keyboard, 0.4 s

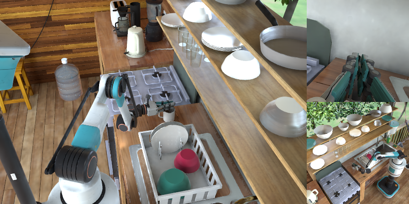R 108 1210 1486, 95 3 31, 31 0 -95, 7. Camera 1334, 0 62 78, 100 0 0

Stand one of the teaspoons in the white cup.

> f2 z15
